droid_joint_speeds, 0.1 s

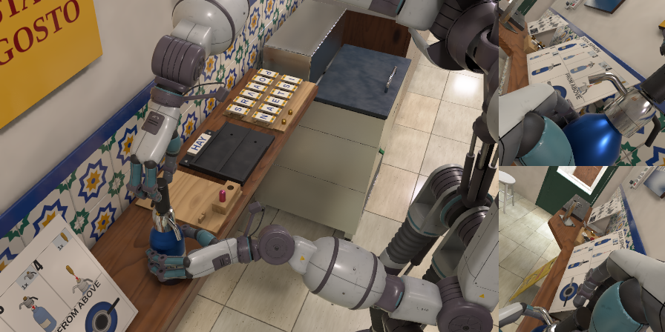R joints 109 26 -104 89 91 -46 14, 741 78 302, 2 -1 -100, 63 78 0, 32, tips 21 31 153, 34 83 154, 9 84 154. L joints 14 12 -21 104 -27 -34 122, 742 77 110, 75 -63 -20, -64 -77 -1, 69, tips 22 -13 153, 30 -101 155, 6 -102 155. Torso joints 568. Base. Camera 700 829 1021, -14 -73 -67, -99 16 3

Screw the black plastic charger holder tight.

[-0.44, -0.04, 0.74, -0.28, 0.32, -0.63, -1.33, 0.78, 0.002, 0.015, 0.000, 0.000, -0.024, 0.000, 0.000, 0.000, 0.000, 0.02, 0.01, 0.00, 0.04, 0.01, -0.02, -0.01, 0.55, 0.000, 0.000, 0.000, 0.000, 0.000, 0.000, 0.000, 0.000, 0.000, -0.008, 0.000, 0.000, 0.00]
